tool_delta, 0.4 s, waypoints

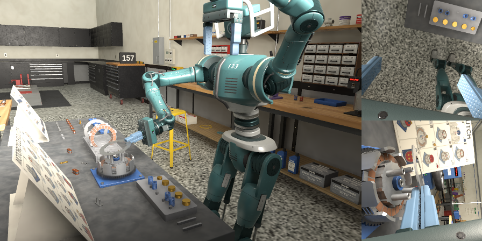R -203 344 1079, -72 21 -66, -16 -98 -14, 1. L 103 -6 768, 0 100 0, -46 0 89, 110. Base. Camera 1355, 0 23 97, 100 -1 0

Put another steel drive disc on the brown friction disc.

R498497501501500501499 L500500500 B500500500
